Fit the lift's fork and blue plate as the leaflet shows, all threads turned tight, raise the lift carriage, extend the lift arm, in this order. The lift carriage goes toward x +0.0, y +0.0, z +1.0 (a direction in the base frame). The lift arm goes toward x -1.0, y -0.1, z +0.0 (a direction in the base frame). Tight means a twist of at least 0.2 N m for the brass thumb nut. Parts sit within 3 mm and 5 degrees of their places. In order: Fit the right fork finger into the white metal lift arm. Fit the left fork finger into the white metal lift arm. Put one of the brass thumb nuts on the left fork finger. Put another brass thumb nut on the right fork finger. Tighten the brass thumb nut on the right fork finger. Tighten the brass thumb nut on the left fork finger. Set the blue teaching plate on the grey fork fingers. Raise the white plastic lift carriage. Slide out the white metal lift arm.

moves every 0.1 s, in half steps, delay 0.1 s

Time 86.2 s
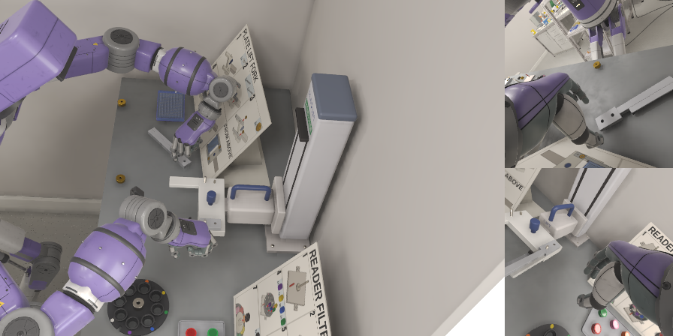C549 R500765413500600500595500531040t515519624i524574625m506574625r490540566e437728342 L493791511501600500571500570040t515491624i515416625m506456574r490459565e444732543

Lt500494500i500504500m500500497r500500498
Lt500499500m500501500r500500501
Lt500501500i500501500m500500501
Lt500496499i500506499m501500500r500501500
L500508500t500499500i500501500m500500501r500501500
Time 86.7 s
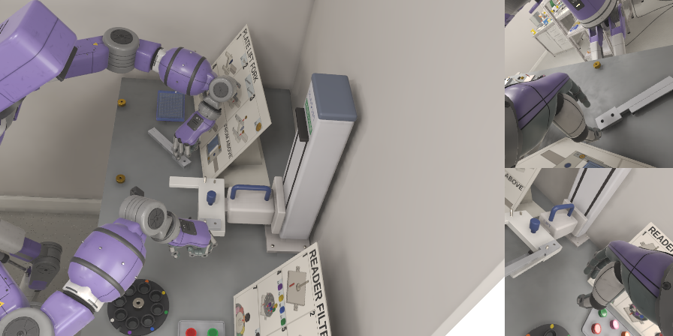C549 R500765413500600500595500531040t515519624i524574625m506574625r490540566e437728342 L493791511501600500571500570029t515484624i515423625m506457574r490459566e444732543

L500522500501498502500t500496500i500504500m500500499r500500499
L498534501t500501500i500498500m500500501r500500501
L500536500i500498500
L500536500m500500501
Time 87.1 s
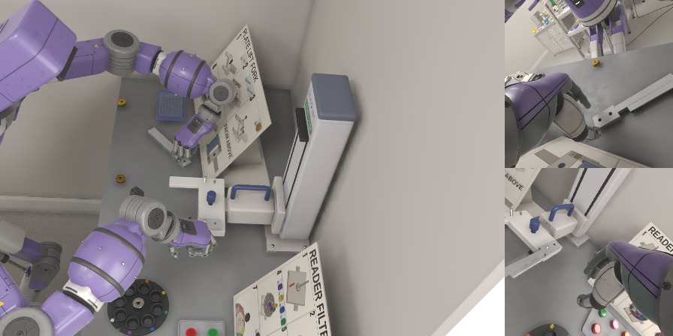C549 R500765413500600500595500531040t515519624i524574625m506574625r490540566e437728342 L493794511500600500571500571025t515481624i515426625m506457573r490460565e444734542

L500530500
L500522500
L500516500
L500508500
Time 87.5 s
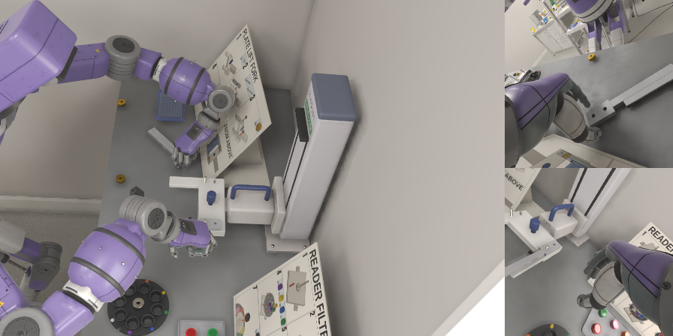C549 R500765413500600500595500531040t515519624i524574625m506574625r490540566e437728342 L493801511500600500571500571027t515483624i515424625m506457574r490460566e445737541

hold
hold
Lt500495500i500504500
hold
Li500504500
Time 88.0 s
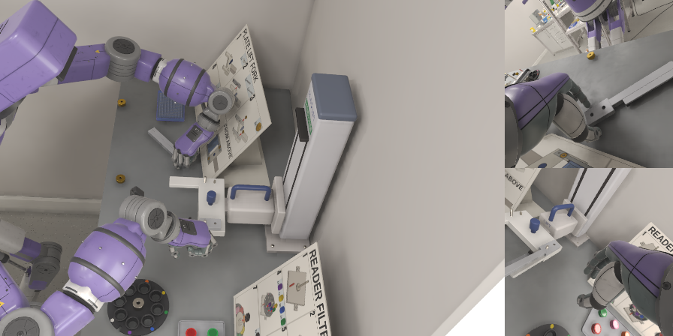C549 R500765413500600500595500531040t515519624i524574625m506574625r490540566e437728342 L493802511500600500571500571025t515481624i515425625m506457574r490460566e445738541

Lt500496500i500504500
Li500504500
Lt500497500i500504500
Lt500497500i500504500
Lt500497500i500504500
Lt500497500i500504500
Lt500497500i500505500
Lt500499500i500502500
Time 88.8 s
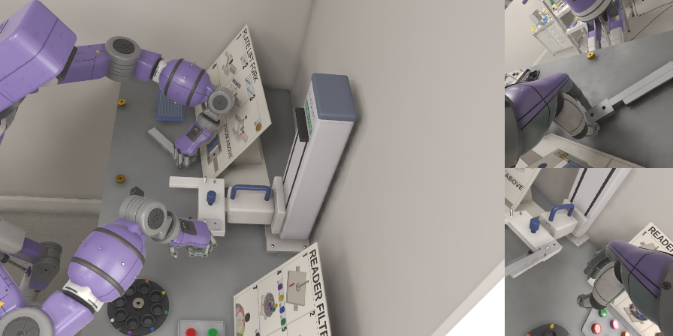C549 R500765413500600500595500531040t515519624i524574625m506574625r490540566e437728342 L493802511500600500571500571014t516474624i515433626m506457574r490460566e445738541

Lt500495499i501506498m500500498r500499498
Lm500500497r500500497
Lt500493499i500507499m500500497
Li500506499m500500497r500500497
Lm500500497r500500497
L500498500m500500497
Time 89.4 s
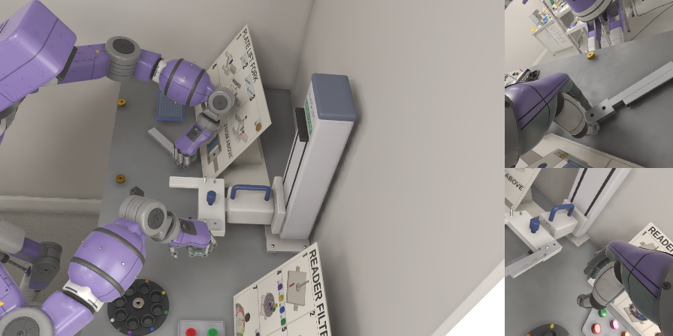C549 R500765413500600500595500531040t515519624i524574625m506574625r490540566e437728342 L493802511500600500571500571013t515473625i515434626m506457570r490460562e445738541

L500490500m500500497r500499498
L500476500
L499464503e496478508
L496454506497500499500e491472516
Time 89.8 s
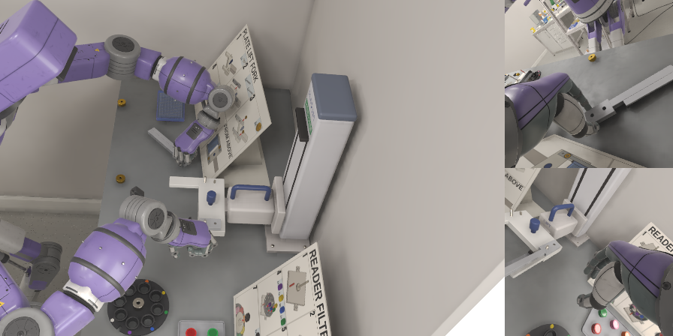C549 R500765413500600500595500531040t515519624i524574625m506574625r490540566e437728342 L493799511500600500571500571013t515473625i515434626m507456567r490459560e445737541

L490446508494500496500
L487442511493500494500
L484440515493500492500
L482442520493500492500
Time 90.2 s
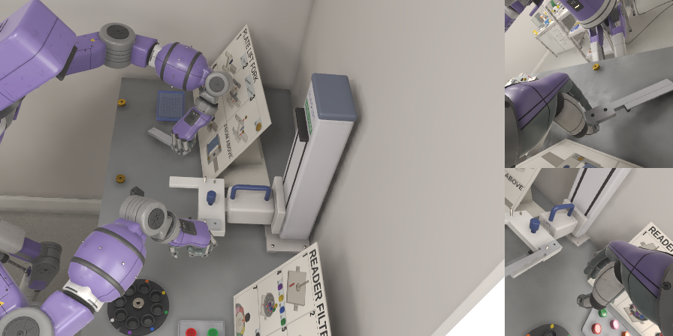C549 R500765413500600500595500531040t515519624i524574625m506574625r490540566e437728342 L491788513503600497571500570013t515473625i515434626m507456567r490459560e441732547

L477444524491500493500
L473446525491500493500
L472450528492500495500
L469452531493500494500e458478535
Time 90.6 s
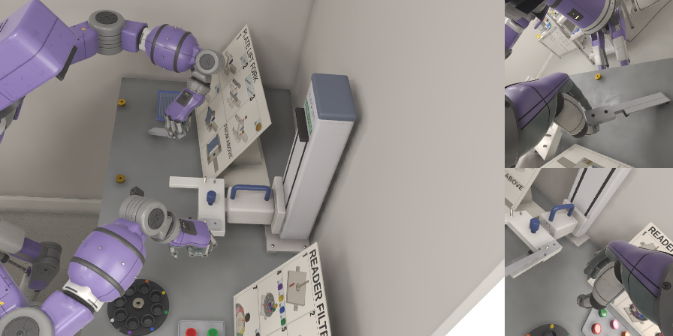C549 R500765413500600500595500531040t515519624i524574625m506574625r490540566e437728342 L486776517509599491571500571013t515473625i515434626m507456567r490459560e434728555

L467458532493500494500
L464462535493500492500
L463464537491502493500
L462468540491502493500
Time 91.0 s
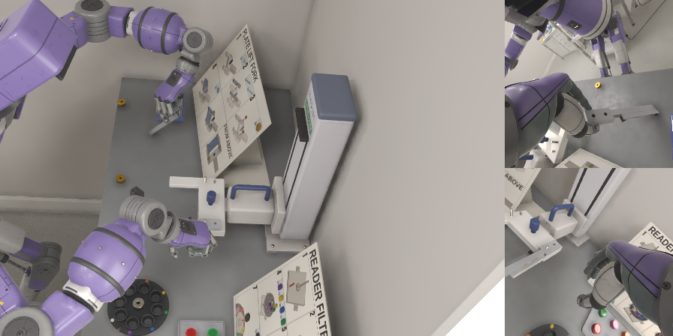C549 R500765413500600500595500531040t515519624i524574625m506574625r490540566e437728342 L480768524515598486571499571013t515473625i515434626m507456567r490459560e425724562

L458472541492500495500
L456478542493500494500
L454482543493500494500
L455488545493500492500
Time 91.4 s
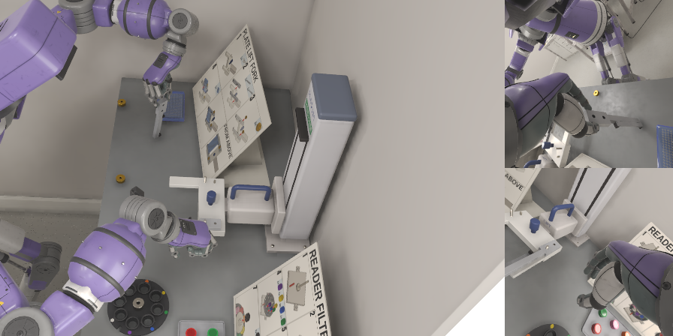C549 R500765413500600500595500531040t515519624i524574625m506574625r490540566e437728342 L471762533519596481571500570013t515473625i515434626m507456567r490459560e414724568

L455492545491500493500
L465494537493500494500
L482498520
hold
